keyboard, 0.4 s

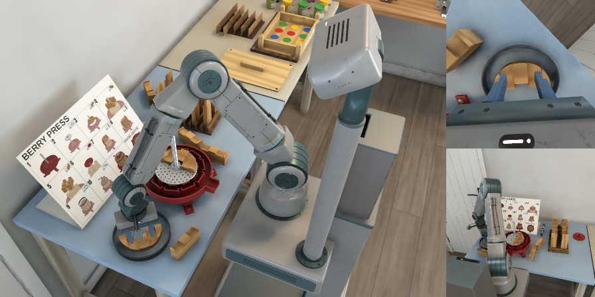R -244 1092 664, 0 100 0, -94 0 -34, 50. Base. Camera 1146, 0 73 68, 100 0 0

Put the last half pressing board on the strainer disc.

> f24
